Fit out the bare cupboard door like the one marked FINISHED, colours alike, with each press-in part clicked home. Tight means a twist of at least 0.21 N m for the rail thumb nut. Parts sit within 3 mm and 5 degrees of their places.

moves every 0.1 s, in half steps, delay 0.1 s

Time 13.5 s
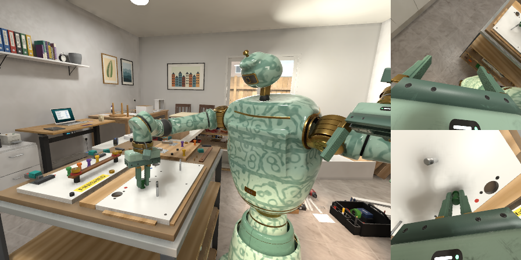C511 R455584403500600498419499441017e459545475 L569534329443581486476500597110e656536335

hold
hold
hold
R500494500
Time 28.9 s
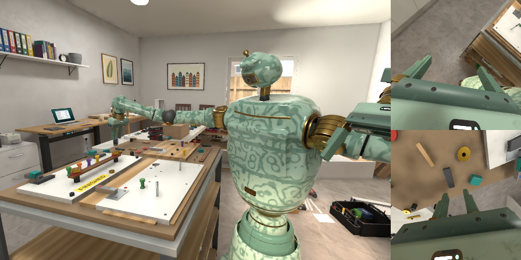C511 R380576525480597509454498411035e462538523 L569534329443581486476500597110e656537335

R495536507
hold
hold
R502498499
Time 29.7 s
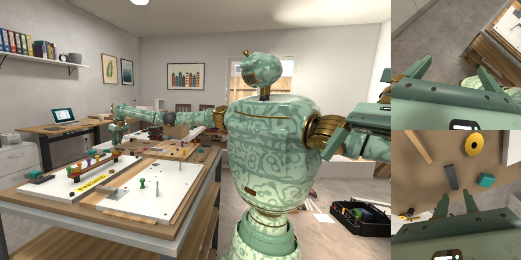C511 R379584528477597510453498412035e463541524 L569534329443581486476500597110e656536335

R500530500499498498500
R500526500
R503518501
R503510501
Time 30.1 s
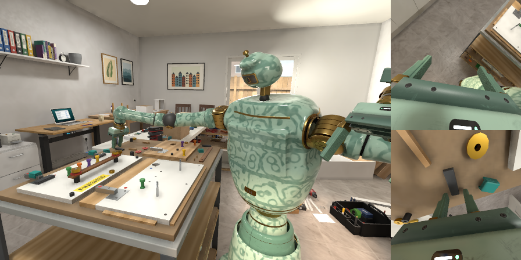C511 R379589528478597510453498412035e463543523 L569534329443581486476500597110e656536335

R501504502
hold
hold
R500498500500500500465
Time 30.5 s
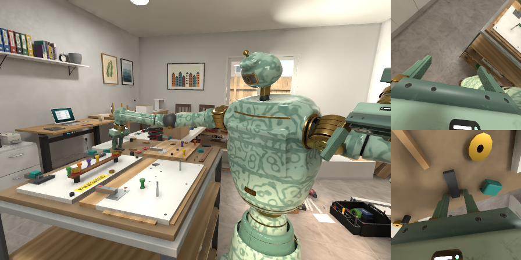C511 R379591528478597510453498412035e463544524 L569534329443581486476500597110e656536335

hold
hold
hold
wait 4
R503498501
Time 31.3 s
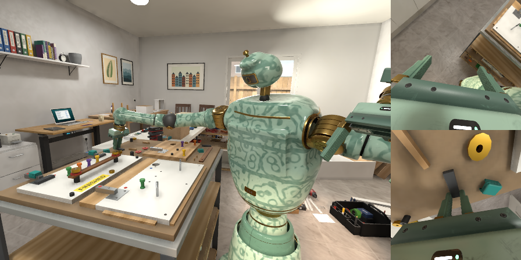C511 R379591528478597510453498412019e463543523 L569534329443581486476500597110e656536335

hold
R501500502
R501500502
hold
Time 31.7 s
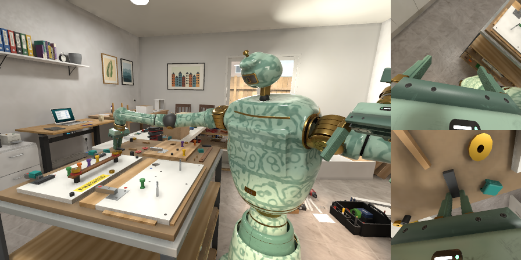C511 R379591528478597510453498412019e463544524 L569534329443581486476500597110e656536335

R500494500
R502470499500506500500
R504442495500510500500
R511418482500518500500
R517408465500524500500
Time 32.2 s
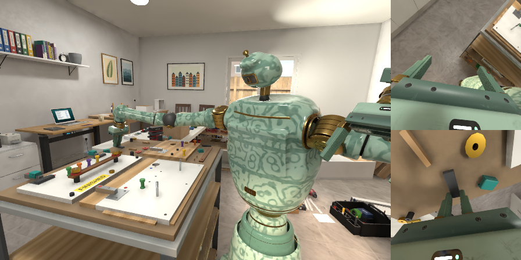C511 R379585528478597510450498413019e463541524 L569534329443581486476500597110e656537335

R527418443500526500500
R536436422500526500500e498490497
R542460409500526500500e498496497
R545480402499528498500
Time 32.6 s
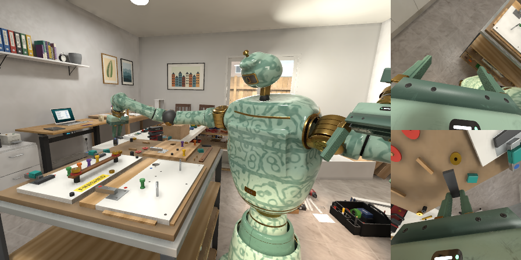C511 R384568517480597514436498423019e462538523 L569534329443581486476500597110e656536335

R548496399499528498500
R547504397499528498500
R548506394499526498500e489486476
R548506394499526498500e490476474
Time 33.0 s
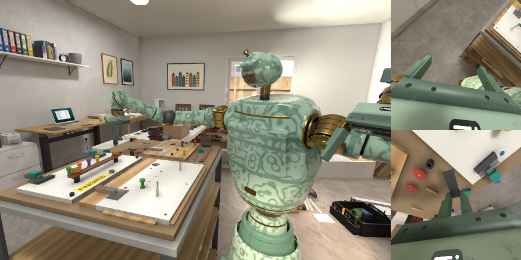C511 R394566496484597518422499437019e462538521 L569534329443581486476500597110e656536335

R549506396499528498500e489468469
R547506397498528497500e488470459
R547508397499526498500e486468452
R547508397499526498500e488466447
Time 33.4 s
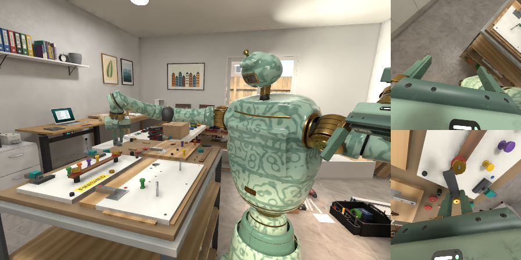C511 R404566475489597521411500454019e459532514 L569534329443581486476500597110e656536335

R549504396499528498500
R548502399499528498500
R549504396500526500500
R547506397498526501500
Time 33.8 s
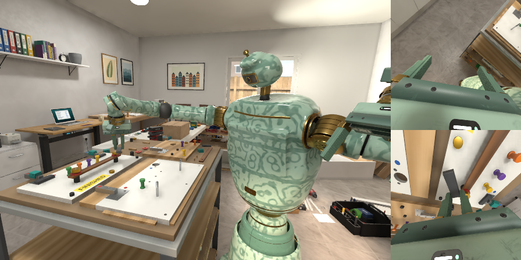C511 R414568453495597523404501472019e457526501 L569534329443581486476500597110e656536335

R545504398498526501500
R546504400498526501500
R547504397500526500500
R547504397500526500500
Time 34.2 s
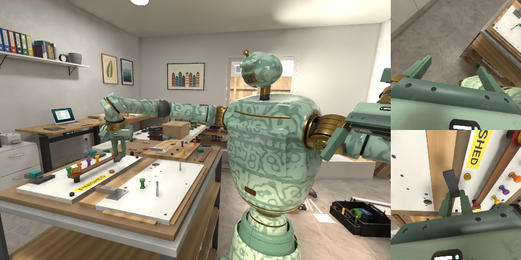C511 R425569432499597524400502491019e457522484 L569534329443581486476500597110e656536335

R547506397497526499500
R546508400498526501500
R544520403498526501500e536518403
R541534412500526500500e542532404
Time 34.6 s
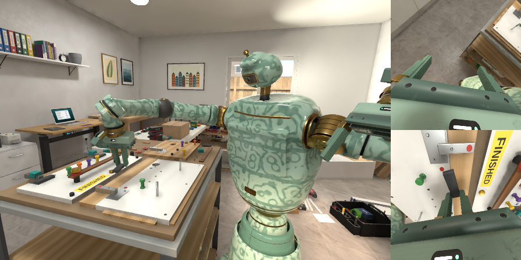C511 R435571410505597524401503510019e463520464 L569534329443581486476500597110e656536335

R528548440500522500500
R516550468498516501500
R506532490
hold
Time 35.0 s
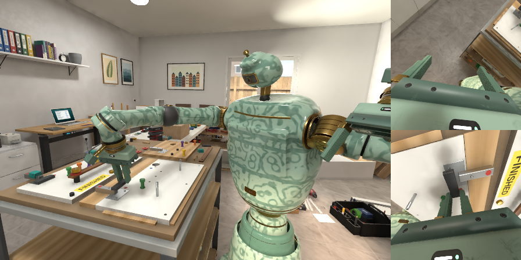C511 R442580397510597524404503526019e470527449 L569534329443581486476500597110e656536335

R500500500500500500500
hold
hold
R500508500498500501500
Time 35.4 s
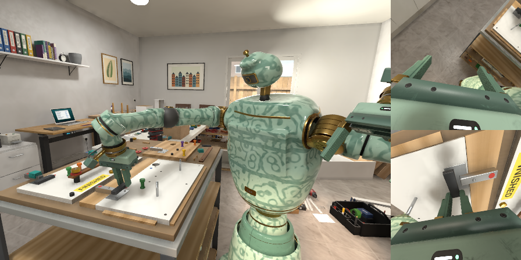C511 R442581396510597523404503527019e470528449 L569534329443581486476500597110e656536335

R501516497496502500500
R502516499
R500512500
R499510503
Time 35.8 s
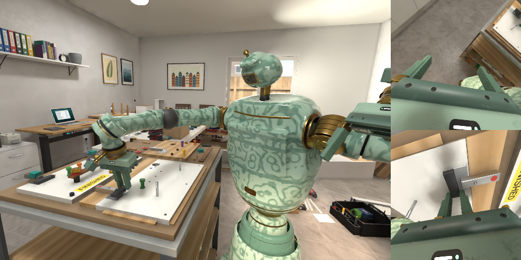C511 R442584396510597521404504528019e469529450 L569534329443581486476500597110e656536335

R501508502
hold
hold
R501498502
R501492502
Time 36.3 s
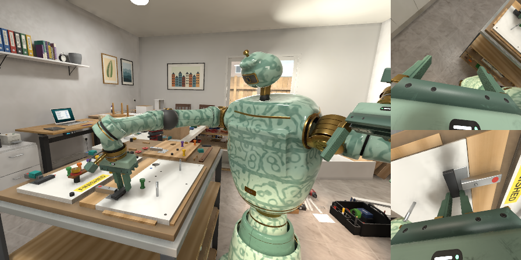C511 R442585396510597521404503528019e469530450 L569534329443581486476500597110e656536335

R501490502
R501494502
R498502501
R498508501
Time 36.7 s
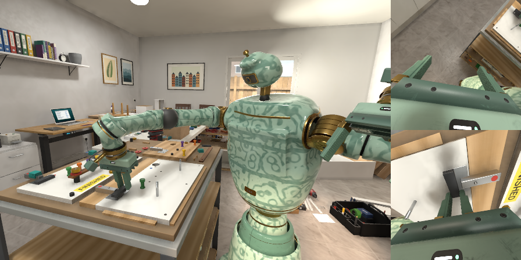C511 R442584396510597521404504528019e469529450 L569534329443581486476500597110e656536335

R500510500
R501508502
R501508502
hold
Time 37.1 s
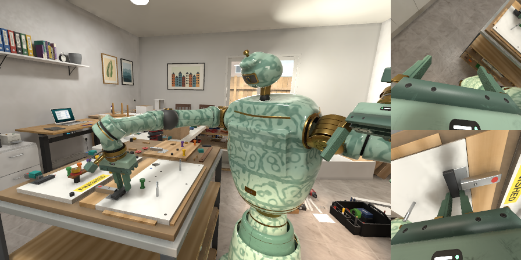C511 R442585396509597521404503528019e469530450 L569534329443581486476500597110e656536335

hold
R501500502
R501492502
R501490502
R502494503
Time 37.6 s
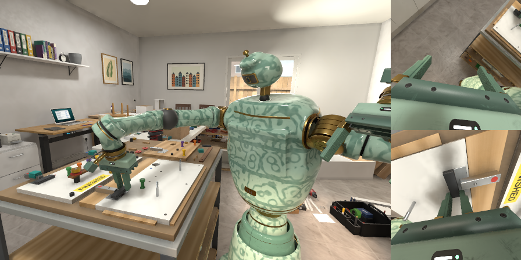C511 R442584396510597521404504528019e469530450 L569534329443581486476500597110e656536335

R502502503501500502500
R501508502
R501510502
R503508501
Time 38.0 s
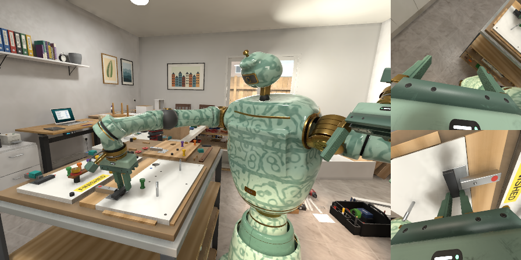C511 R442585397509597522404503528019e469530450 L569534329443581486476500597110e656536335

R503508501
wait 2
R503500501
R503492501
R500490500
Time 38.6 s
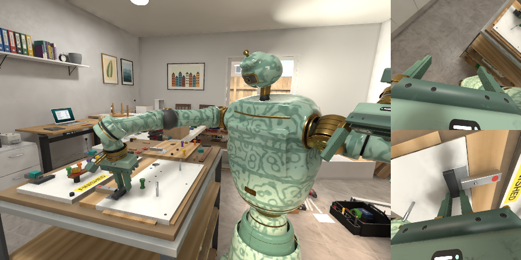C511 R442585397509597522404503528019e469530450 L569534329443581486476500597110e656536335

R499494498
R499502498
R500508500
R501510502
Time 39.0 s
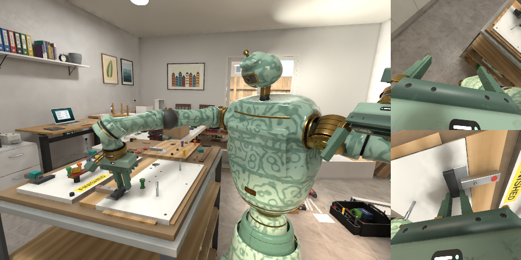C511 R442584396509597522404503528019e469530450 L569534329443581486476500597110e656536335

R501508502
R501508502
hold
hold
R501500502
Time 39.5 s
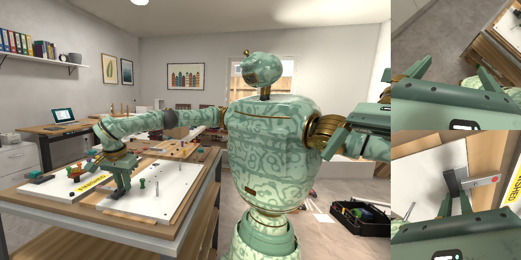C511 R442585396509597522404503528019e469530450 L569534329443581486476500597110e656536335

R501492502
R501490502
R503494501
R503502501
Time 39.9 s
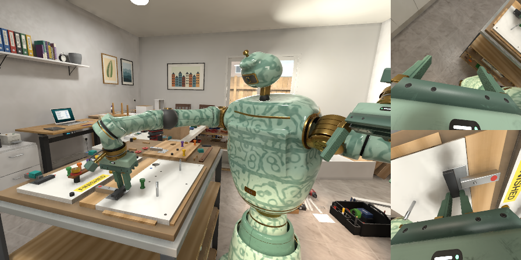C511 R442584396509597522404503528019e469530450 L569534329443581486476500597110e656536335

R503508501
R501510502
R500508500
R500508500
